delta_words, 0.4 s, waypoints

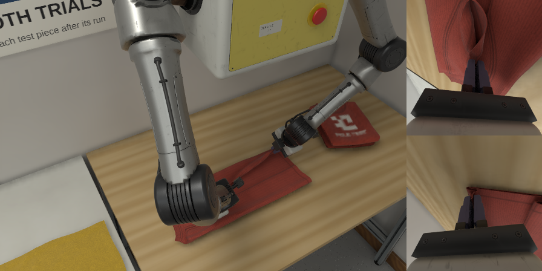R 268 965 930, -23 88 40, 44 47 -77, 5. L 10 961 672, -23 88 41, 45 47 -76, 4. Base. Camera 998, 0 70 72, 100 0 0

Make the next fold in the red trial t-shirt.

R right 2 down 1 near 2 open 2 L right 2 near 4 open 2 B500500500
